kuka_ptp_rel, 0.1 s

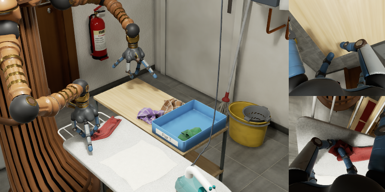R joints 52 71 -130 133 47 -74 60, 379 -133 899, 1 5 -100, 83 56 4, 18, tips 0 -19 179, 144 0 160, 0 18 178, -146 0 158. L joints 92 77 -116 132 63 -81 127, 417 412 979, 0 0 -100, -15 -99 0, 34, tips 0 27 179, 146 0 157, 0 -27 179, -146 0 158. Torso joints 490. Base. Camera 1269 -1575 2124, -32 80 -52, 93 36 -2

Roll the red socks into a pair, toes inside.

R: PTP_REL {A1 0.16, A2 0.02, A3 -0.16, A4 0.10, A5 -0.13, A6 0.05, A7 -0.01}
R: GRIP(12.1)
R: SET_thumb({thumb_x 0.0, thumb_y 1.2, thumb_z 0.1})
R: SET_middle({middle_x 0.0, middle_y 1.7, middle_z -0.2})
L: GRIP(34.2)
